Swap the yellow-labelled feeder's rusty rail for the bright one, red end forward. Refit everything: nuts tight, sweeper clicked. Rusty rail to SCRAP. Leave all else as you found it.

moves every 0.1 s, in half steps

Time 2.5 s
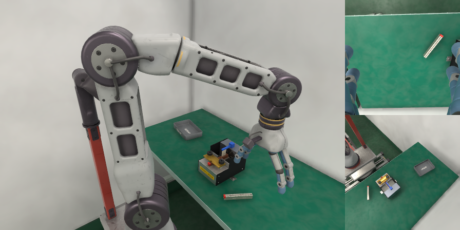C528 R561609371500600500444500583126t518426647i518574647m482574647r482426647e469523364

hold
B500504500
B500516500
B500531500
B500546500
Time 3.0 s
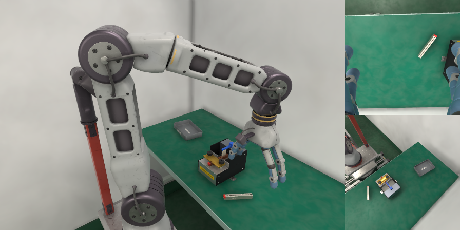C528 R556609377500600500444500583126t518426647i518574647m482574647r482426647e465523369

B500556500
B500561500
B500561500
B500556500
B500547500
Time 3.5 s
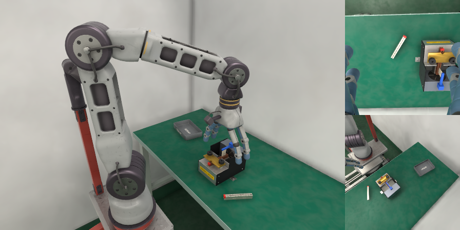C528 R539609403500600500444500583126t518426647i518574647m482574647r482426647e449523394

B500533500
B500517500
hold
hold
hold
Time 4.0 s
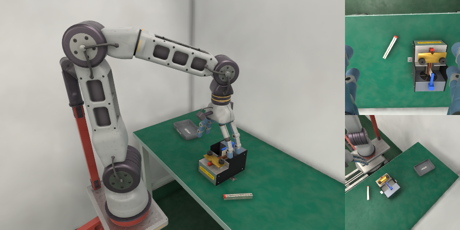C528 R536609408500600500444500583126t518426647i518574647m482574647r482426647e444523401

hold
hold
R500502507t500502500i500498500m500498500r500502500
R501506513t500505500i500495500m500495500r500505500
R503508518501500498500t500509500i500492500m500492500r500508500
R503508518t500510500i500490500m500490500r500510500
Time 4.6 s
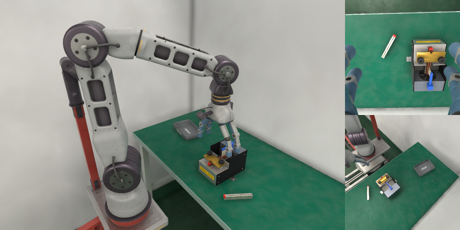C528 R536610410500600500444500583121t518431647i518568647m482568647r482432647e444523401

R502508520501500498500t500510500i500489500m500489500r500511500
R503510521501500498500t500507500i500489500m500489500r500511500
R502510523t500506500i500489500m500489500r500511500
R503512525502500497500t500505500i500489500m500489500r500511500
R502512527t500506500i500489500m500489500r500511500
